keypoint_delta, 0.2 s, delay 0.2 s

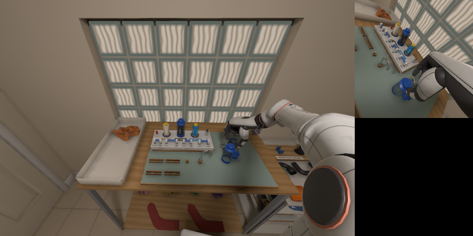R 310 510 491, 0 100 0, -48 0 88, 29, tips 22 31 177, 22 102 178, 9 62 105, -14 57 94, -30 56 85. Base. Camera 697, 0 58 81, 100 0 0

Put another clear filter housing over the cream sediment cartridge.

R499525500498499503502499495t500501499i500499500m500500500r500500500l500500501 B500500500
